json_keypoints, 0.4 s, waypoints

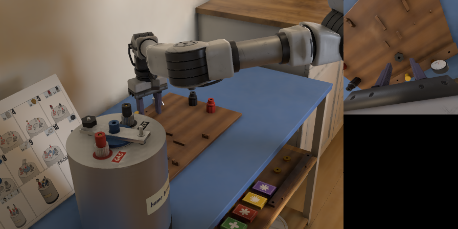R 782 -61 80, -1 1 -100, 56 83 0, 49. Base. Camera 215 1001 776, 36 -78 -51, -92 -39 -5
{"arm": {"points": [782.7, -62.7, 200.3, 762.5, -89.9, 80.2, 800.7, -33.0, 80.5]}, "base": [0.0, 0.0, 0.000]}

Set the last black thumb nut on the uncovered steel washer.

{"arm": {"points": [778.0, -65.7, 145.6, 758.9, -94.2, 25.6, 796.9, -37.1, 25.6]}, "base": [-0.2, 0.1, 0.000]}
